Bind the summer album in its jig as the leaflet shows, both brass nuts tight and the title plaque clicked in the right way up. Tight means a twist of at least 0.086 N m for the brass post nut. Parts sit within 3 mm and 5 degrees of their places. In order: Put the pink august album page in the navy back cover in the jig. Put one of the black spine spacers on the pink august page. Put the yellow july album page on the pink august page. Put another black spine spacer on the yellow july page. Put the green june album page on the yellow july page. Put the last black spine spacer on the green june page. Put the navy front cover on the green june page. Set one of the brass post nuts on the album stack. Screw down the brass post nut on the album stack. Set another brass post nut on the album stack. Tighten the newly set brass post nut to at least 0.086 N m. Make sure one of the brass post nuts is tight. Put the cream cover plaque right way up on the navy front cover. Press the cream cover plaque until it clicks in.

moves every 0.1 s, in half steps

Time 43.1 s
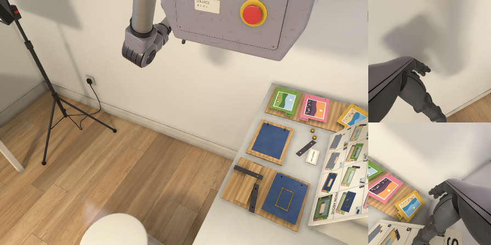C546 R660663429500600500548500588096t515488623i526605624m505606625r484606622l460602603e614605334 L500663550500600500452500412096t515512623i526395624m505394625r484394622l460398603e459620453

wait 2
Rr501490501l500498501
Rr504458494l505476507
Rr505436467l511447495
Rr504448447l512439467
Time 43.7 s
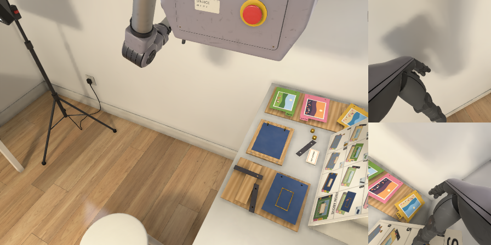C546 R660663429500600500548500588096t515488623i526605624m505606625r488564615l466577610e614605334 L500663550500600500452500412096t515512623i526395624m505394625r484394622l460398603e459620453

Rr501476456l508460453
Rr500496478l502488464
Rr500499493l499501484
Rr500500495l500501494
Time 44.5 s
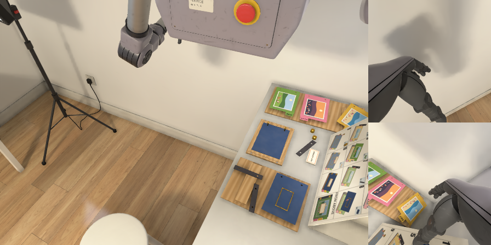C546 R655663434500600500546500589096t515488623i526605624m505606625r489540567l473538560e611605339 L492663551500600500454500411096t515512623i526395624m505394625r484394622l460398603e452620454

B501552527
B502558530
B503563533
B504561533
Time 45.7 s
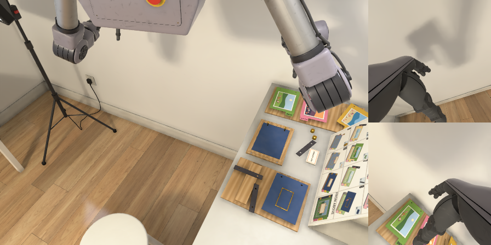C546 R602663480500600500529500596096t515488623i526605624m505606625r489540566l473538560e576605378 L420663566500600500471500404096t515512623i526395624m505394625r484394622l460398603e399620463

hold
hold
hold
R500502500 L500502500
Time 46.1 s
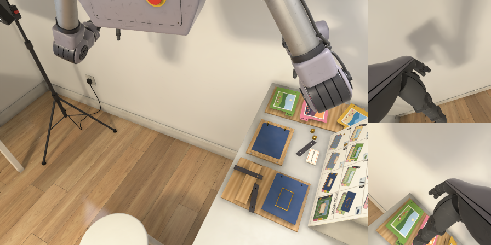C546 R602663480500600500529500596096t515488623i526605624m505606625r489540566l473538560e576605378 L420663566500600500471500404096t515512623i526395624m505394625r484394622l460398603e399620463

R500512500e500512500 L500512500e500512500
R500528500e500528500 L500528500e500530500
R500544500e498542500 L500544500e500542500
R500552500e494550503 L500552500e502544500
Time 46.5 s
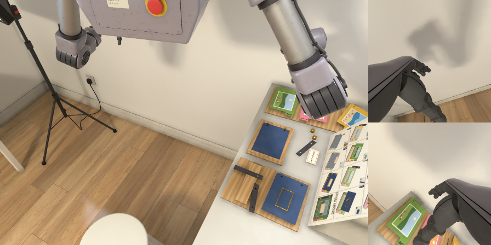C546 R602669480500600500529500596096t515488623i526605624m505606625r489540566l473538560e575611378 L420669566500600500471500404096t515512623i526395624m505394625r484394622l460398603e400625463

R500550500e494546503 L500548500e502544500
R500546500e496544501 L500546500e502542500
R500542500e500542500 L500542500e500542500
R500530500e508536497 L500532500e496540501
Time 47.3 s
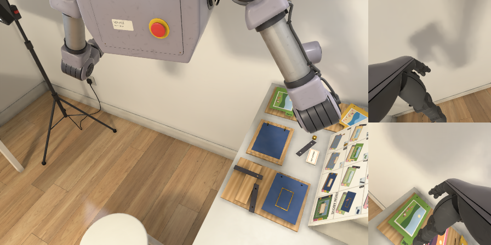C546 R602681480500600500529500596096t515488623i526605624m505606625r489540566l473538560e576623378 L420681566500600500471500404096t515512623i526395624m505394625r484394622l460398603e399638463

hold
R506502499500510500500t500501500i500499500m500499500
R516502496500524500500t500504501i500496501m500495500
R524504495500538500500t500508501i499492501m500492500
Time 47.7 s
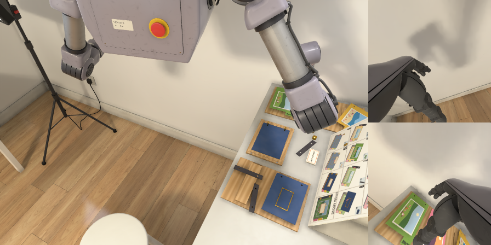C546 R604681479500600500540500592096t515490624i526603625m505603625r489540566l473538560e575624378 L420681566500600500471500404096t515512623i526395624m505394625r484394622l460398603e399638463

R531506494500548500500t500509501i499490501m500490500
R537510493500556500500i500495500m500490500
R541512490500562498500t500505500i500496500m500495500
R541516490500564498500t500505500i500497500m500496500
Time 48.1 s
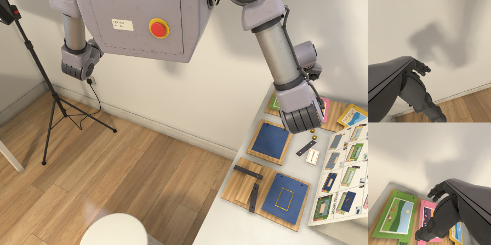C546 R612683478500600500574500567080t515499624i525594626m505593625r489540566l473538560e569629382 L420681566500600500471500404096t515512623i526395624m505394625r484394622l460398603e399638463

R541518490500566498500t500512501i500495501m500495500r500500499l500500499
R541520492500564498500t500502500i500500499m500499500r500501500l500499500
R541524492500564498500t500502500i500501500m500499500r500501500l500499500
R541528490500564500500t500496499i500500499m500501500r500500501l500500501
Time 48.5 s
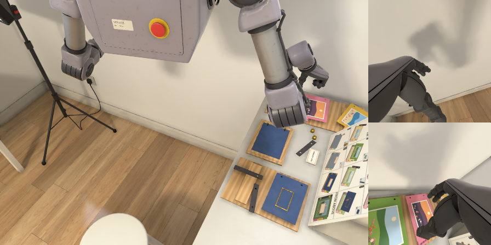C546 R621688476500600501597500525073t515504625i525593626m505591625r489541566l473537560e565635392 L420681566500600500471500404096t515512623i526395624m505394625r484394622l460398603e399638463

R541528490498564500500
R541530492498564498500t500498500l500501500
R540532495500562498500
R533530494500554500500
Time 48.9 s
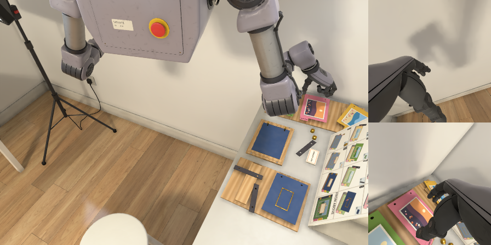C546 R630694474500600501598500479074t515502624i525591625m505591625r489540567l473538560e564638406 L420681566500600500471500404096t515512623i526395624m505394625r484394622l460398603e399638463

R529526492500546500500
R522520495500534498500
R514514496498522498500
R506508499498512500500
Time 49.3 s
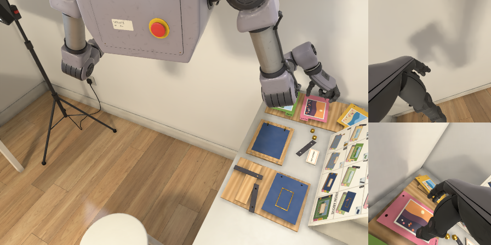C546 R634698473501600500591499458074t515502624i525591625m505591625r489540567l473538560e566638415 L420681566500600500471500404096t515512623i526395624m505394625r484394622l460398603e399638463

hold
hold
R500500498
R502502498
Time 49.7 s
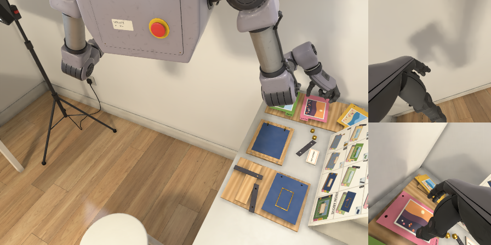C546 R634698473501600500590499457074t515502624i525591625m505591625r489540567l473538560e566638416 L420681566500600500471500404096t515512623i526395624m505394625r484394622l460398603e399638463

R502512500
R500526502
R500540500
R502546500502498500500
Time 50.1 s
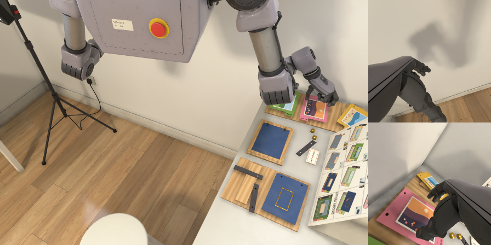C546 R634705473501600500591499458074t515502624i525591625m505591625r489540567l473538560e565638418 L420681566500600500471500404096t515512623i526395624m505394625r484394622l460398603e399638463

R502542500
R500534500
R500522500
R500512502
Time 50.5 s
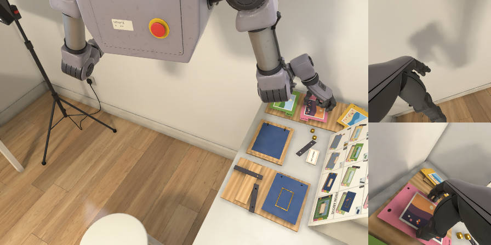C546 R634711473501600501591500458074t515502624i525591625m505591625r489540567l473538560e564638420 L420681566500600500471500404096t515512623i526395624m505394625r484394622l460398603e399638463

hold
R500502500
Ri500497500m500498500
Ri499493500m500495500
Ri499490500m500491500
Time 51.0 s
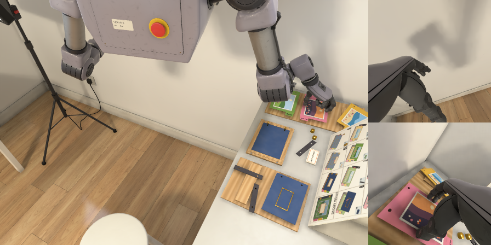C546 R634712473501600501591500458072t515502624i524589625m505589625r489540567l473538560e564638421 L420681566500600500471500404096t515512623i526395624m505394625r484394622l460398603e399638463

Ri499494500m500489500
Ri499494500m500501500
Rt500502500i500499500m500499500
Rt500507500i500497500m500498499r500500498l500500499
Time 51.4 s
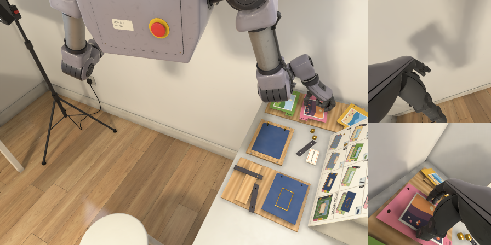C546 R635711473501600501591499458066t515502624i524582625m505585625r489540567l473538560e564638421 L420681566500600500471500404096t515512623i526395624m505394625r484394622l460398603e399638463

Rt500512500i500495500m500494499r500500497l500500497
Rt500514500i500494500m500493499
Rr500500497
Rr500500497l500500498
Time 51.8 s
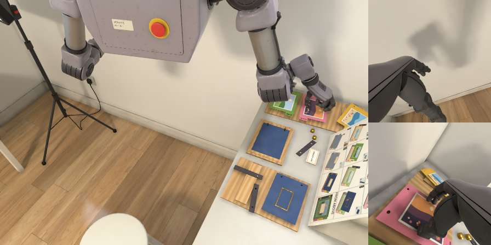C546 R635711473501600501591499458061t515506624i524581625m505583625r489540563l473538557e564638421 L420681566500600500471500404096t515512623i526395624m505394625r484394622l460398603e399638463

Rl500500498
Rr500500497l500500498
R498502500l500500498
R498498500r500501497l500501498
R498494500
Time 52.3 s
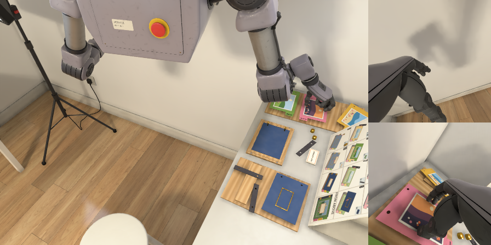C546 R634711473501600501591500458061t514506624i524581625m505583625r489540559l473538554e564638421 L420681566500600500471500404096t515512623i526395624m505394625r484394622l460398603e399638463

R500486500r500501497l500501498
R502480500
R502474500
R500468500r500501499l500501499
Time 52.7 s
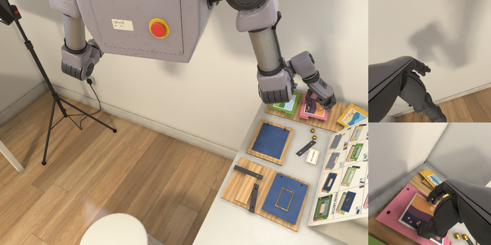C546 R634707473501600501591500458061t514506624i524581625m505583625r488541556l473539552e564638419 L420681566500600500471500404096t515512623i526395624m505394625r484394622l460398603e399638463

R500464500
R496466497
R482474484
R462486469498502500500
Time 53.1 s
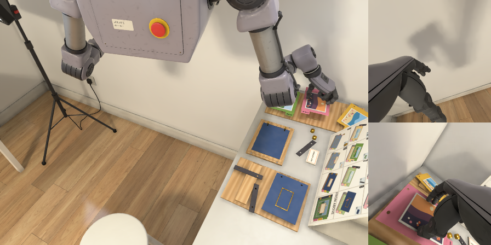C546 R633700472501600501591500458061t514506624i524581625m505583625r488542556l472540551e565638414 L420681566500600500471500404096t515512623i526395624m505394625r484394622l460398603e399638463

R439492450
R421490438500502500500
R416492430500504500500
R414496431
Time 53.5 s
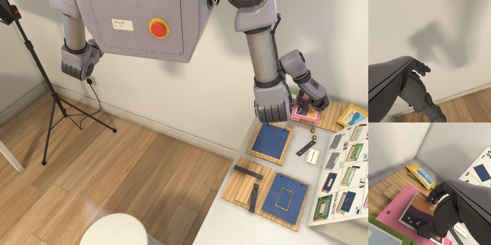C546 R617698459501600500590499456061t514506624i524581625m505583625r488542556l472540551e556639398 L420681566500600500471500404096t515512623i526395624m505394625r484394622l460398603e399638463

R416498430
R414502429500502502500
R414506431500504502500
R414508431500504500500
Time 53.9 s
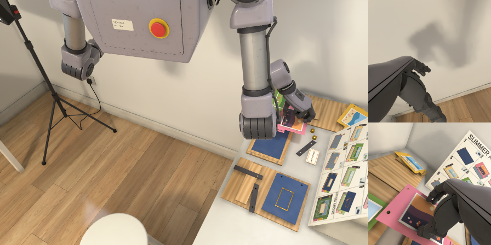C546 R599698444501600500589499455061t514506624i524581625m505583625r488542556l472540551e542637382 L420681566500600500471500404096t515512623i526395624m505394625r484394622l460398603e399638463

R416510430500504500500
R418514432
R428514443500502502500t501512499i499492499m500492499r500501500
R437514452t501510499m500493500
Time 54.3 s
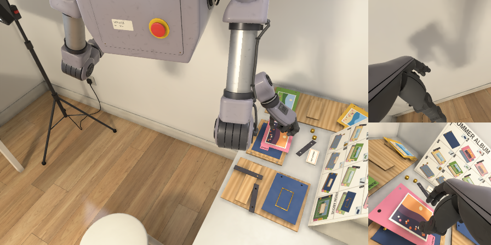C546 R584701432501600500588499453047t515516624i523576625m505578624r488542556l472540551e524632371 L420681566500600500471500404096t515512623i526395624m505394625r484394622l460398603e399638463

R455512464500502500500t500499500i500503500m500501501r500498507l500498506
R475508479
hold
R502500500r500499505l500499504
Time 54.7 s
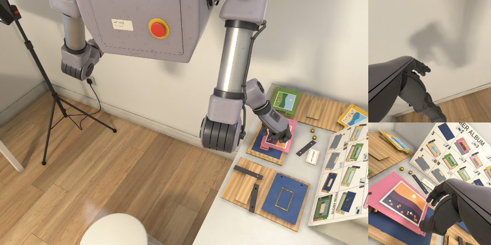C546 R576702426501600501588499452046t515517624i523578625m505578625r489540562l473538557e517629369 L420681566500600500471500404096t515512623i526395624m505394625r484394622l460398603e399638463

hold
Rt500499500
R502494502502500500500t500497500i500502500m500502500
R509478509506498497500t500494500i501506500m500506500
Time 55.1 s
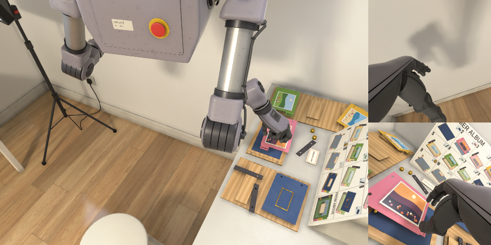C546 R576702426501600501588500452048t515515624i523578625m505578625r489540566l473537559e517629368 L420681566500600500471500404096t515512623i526395624m505394625r484394622l460398603e399638463

R518464516509498495500t500491500i501509500m500509500
R527462525513496494500t500489500i501511500m500511500
R532468530517494494500
R530486526515496494500
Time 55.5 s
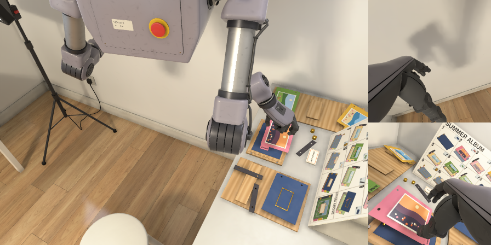C546 R581695431505599511589500455071t515504624i524590625m505590625r489540566l473537559e521628366 L420681566500600500471500404096t515512623i526395624m505394625r484394622l460398603e399638463

R521500519511498494500
R510504511506498497500
hold
hold
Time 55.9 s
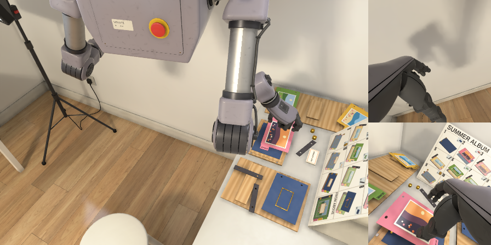C546 R584695433507599516590501456073t515503624i525591625m505591625r489540566l473537559e524628365 L420681566500600500471500404096t515512623i526395624m505394625r484394622l460398603e399638463

hold
R500514502
R501528504
R503540506502500500500
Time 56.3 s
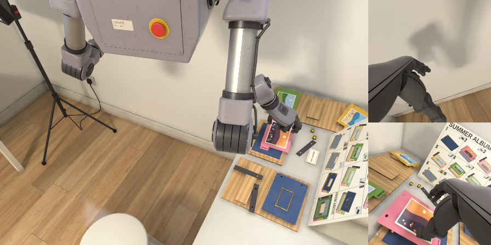C546 R584698434507599516590501456073t515503624i525591625m505591625r489540566l473537559e524629366 L420681566500600500471500404096t515512623i526395624m505394625r484394622l460398603e399638463

R503546506
R503542506
R503534508
R501522504
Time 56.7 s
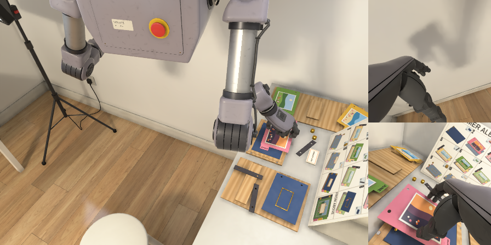C546 R585707435507598516590501456073t515503624i525591625m505591625r489540566l473537559e525631370 L420681566500600500471500404096t515512623i526395624m505394625r484394622l460398603e399638463

R500512502
R500506500
hold
hold
Rt500502500i500497500m500498500
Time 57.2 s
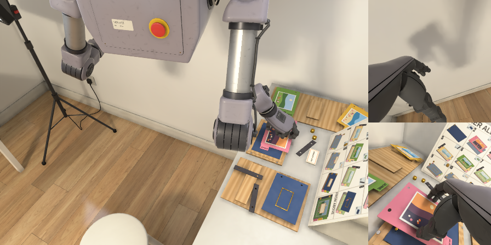C546 R585708435507598516590501456073t515503624i525591625m505591625r489540566l473537559e525631371 L420681566500600500471500404096t515512623i526395624m505394625r484394622l460398603e399638463

Rt500506500i499493500m500495500
Rt500509500i499490500m500491500
Rt500511500i499494500m500489500
Rt500505500i499494500m500495500
Rt500503500i500498500m500499500
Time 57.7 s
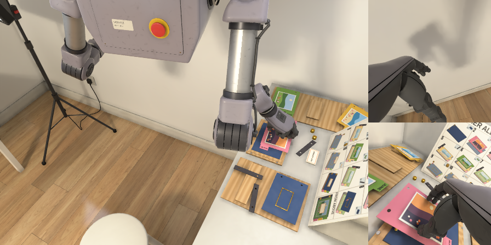C546 R585708435507598516590501456062t515508624i524583625m505585626r489540566l473537559e525631370 L420681566500600500471500404096t515512623i526395624m505394625r484394622l460398603e399638463

Rt501508500i500496500m500497499r500501498l500501498
Rt501514499i500494500m500494499r500500497l500500497
Rt501514499i499493500
Rr500500497l500500498
Rr500500497l500500498
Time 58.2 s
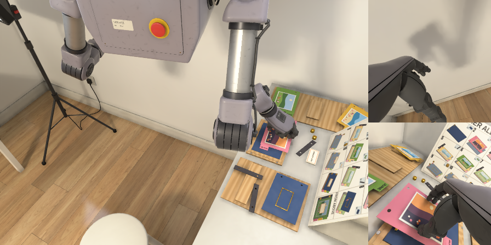C546 R585708435507598516590501456061t515508624i524583625m505586625r489540563l473537556e525631370 L420681566500600500471500404096t515512623i526395624m505394625r484394622l460398603e399638463

Rl500500498
Rr500500497l500500498
R500500500
R500498500r500501497l500501498
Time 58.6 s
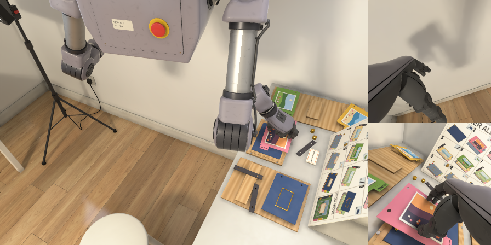C546 R585708435507598516590501456061t515508624i524583625m505586625r489540559l473538554e525631370 L420681566500600500471500404096t515512623i526395624m505394625r484394622l460398603e399638463

R500494500
R500490500
R500486500r500501499l500501498
R500484500
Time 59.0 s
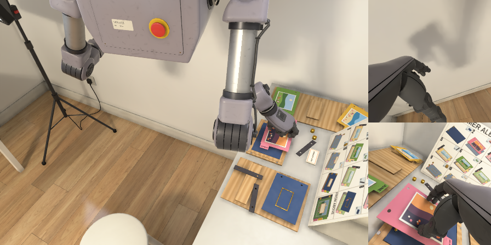C546 R585706435507598516590501456061t514508624i524583625m505586625r488541557l473539552e525631370 L420681566500600500471500404096t515512623i526395624m505394625r484394622l460398603e399638463

R498482498
R488476487494502503500r500501499l500501499
R474472475489504506500
R463482465485504506500
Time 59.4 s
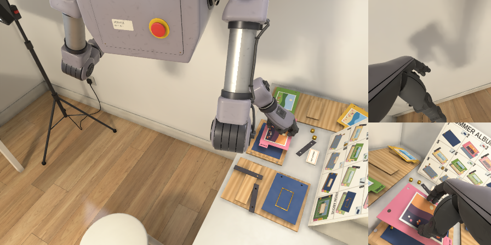C546 R583702433506599513589501455061t514508624i524583625m505586625r488542556l472540551e522629368 L420681566500600500471500404096t515512623i526395624m505394625r484394622l460398603e399638463

R458496459481504507500
R463510465483504506500
R475516477488504504500
R488512487
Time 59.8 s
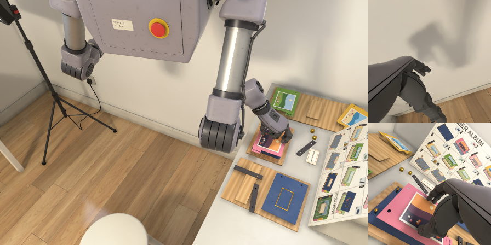C546 R575702425502600501588499452061t514508624i524583625m505586625r488543556l472540551e515628368 L420681566500600500471500404096t515512623i526395624m505394625r484394622l460398603e399638463

hold
R500500500500500502500
hold
hold
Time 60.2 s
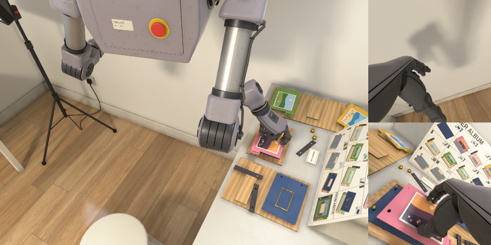C546 R574703424501600500588500452061t514508624i524583625m505586625r488543556l472540551e515628368 L420681566500600500471500404096t515512623i526395624m505394625r484394622l460398603e399638463

hold
R503502504
R505502507
R506502511
R506502511500500498500
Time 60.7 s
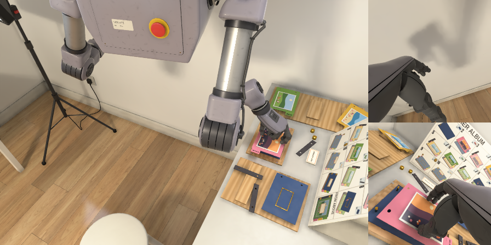C546 R575703426501600500588500452061t514508624i524583625m505586625r488543556l472540551e516629369 L420681566500600500471500404096t515512623i526395624m505394625r484394622l460398603e399638463

R503502510
R503502510
R505504509
R506504511
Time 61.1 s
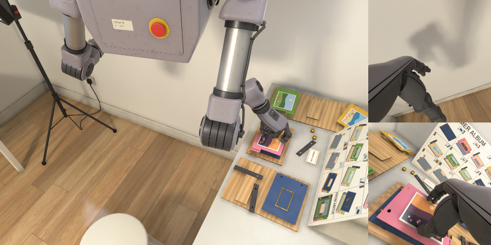C546 R576704428502600500588499452061t514508624i524583625m505586625r488543556l472540551e517630371 L420681566500600500471500404096t515512623i526395624m505394625r484394622l460398603e399638463

R503504510
R503502510
R503502510
R505504509
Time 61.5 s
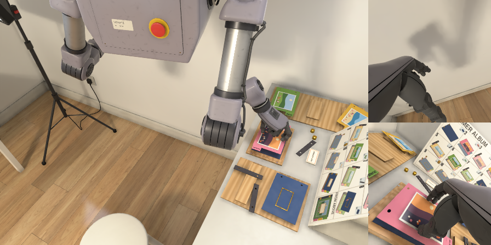C546 R577704430502600500588499452061t514508624i524583625m505586625r488543556l472540551e518632373 L420681566500600500471500404096t515512623i526395624m505394625r484394622l460398603e399638463

R503508508
R503510504
R500508502
R500504500
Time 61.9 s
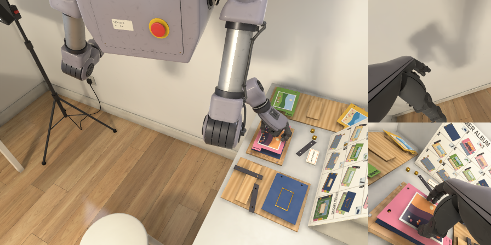C546 R577706431502600500587499452061t514508624i524583625m505586625r488543556l472540551e518633374 L420681566500600500471500404096t515512623i526395624m505394625r484394622l460398603e399638463

R498504498
hold
R502502502
hold
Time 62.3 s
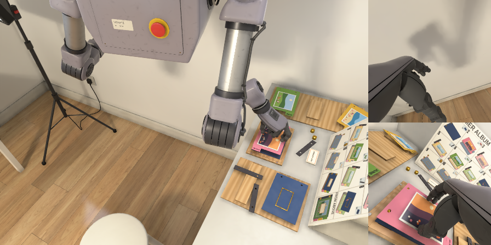C546 R577707431502600500587499452061t514508624i524583625m505586625r488543556l472540551e518633375 L420681566500600500471500404096t515512623i526395624m505394625r484394622l460398603e399638463

R500502502
R496504499
R500504498
hold
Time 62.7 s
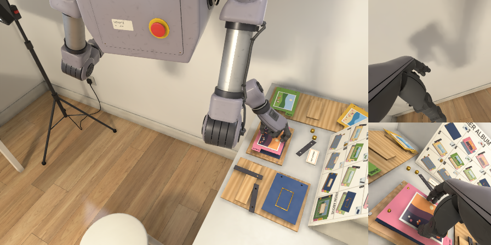C546 R577707431502600500587499452061t514508624i524583625m505586625r488543556l472540551e518633375 L420681566500600500471500404096t515512623i526395624m505394625r484394622l460398603e399638463

R502502502
R499502504
R498502500
hold
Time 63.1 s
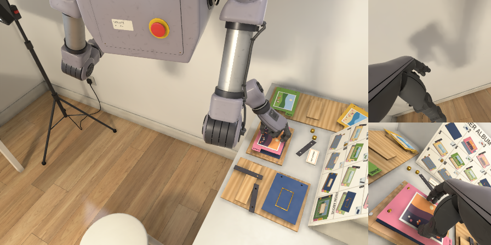C546 R577708432502600500588499452061t514508624i524583625m505586625r488543556l472540551e518633375 L420681566500600500471500404096t515512623i526395624m505394625r484394622l460398603e399638463

R502502498
R502502502
R498502502
hold
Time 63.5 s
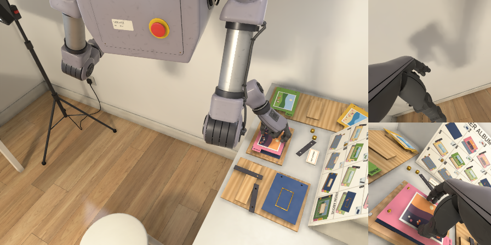C546 R577708432502600500588499452061t514508624i524583625m505586625r488543556l472540551e519633375 L420681566500600500471500404096t515512623i526395624m505394625r484394622l460398603e399638463

R500500498
R504500497
R502502500
R498504502
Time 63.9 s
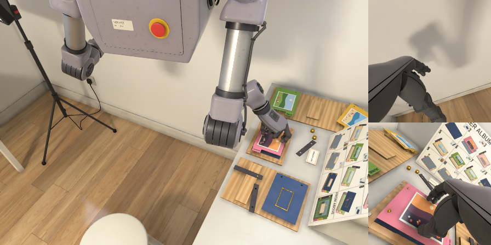C546 R577709431502600500588499452061t514508624i524583625m505586625r488543556l472540551e519633375 L420681566500600500471500404096t515512623i526395624m505394625r484394622l460398603e399638463

R498506502
R500510500
R500512498
R500512498
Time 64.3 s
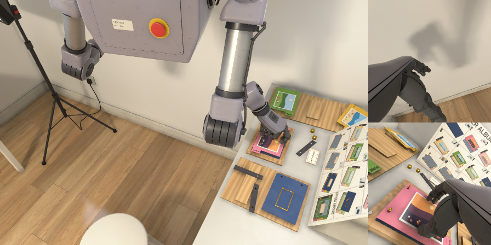C546 R577710431502600500587499452061t514508624i524583625m505586625r488543556l472540551e519633376 L420681566500600500471500404096t515512623i526395624m505394625r484394622l460398603e399638463

R500510500
hold
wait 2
Rt501513500i500494500m500494499l500500501
Rt501507500i500498500m500498499r500499503l500499503
